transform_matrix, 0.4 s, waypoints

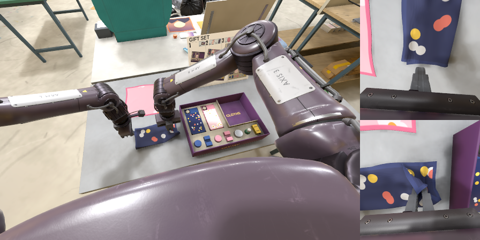R 446 -40 46, -1 0 -100, -1 -100 0, 9. L 459 154 53, 0 0 -100, -100 0 0, 0. Base. Head -14 60. Camera 121 -15 691, 48 -12 -87, -24 -97 0
right matrix: 1.000 -0.005 -0.011 0.446 -0.005 -1.000 -0.002 -0.040 -0.011 0.002 -1.000 0.046; gripper: 0.009
left matrix: -0.003 -1.000 -0.005 0.459 -1.000 0.003 0.002 0.154 -0.001 0.005 -1.000 0.053; gripper: 0.000
base: 0.000 0.000 0.000
head: -0.246 1.048

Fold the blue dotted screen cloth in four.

right matrix: 1.000 -0.005 -0.004 0.446 -0.005 -1.000 0.003 -0.045 -0.004 -0.003 -1.000 0.018; gripper: 0.005
left matrix: -0.003 -1.000 -0.005 0.459 -1.000 0.003 0.002 0.154 -0.002 0.005 -1.000 0.053
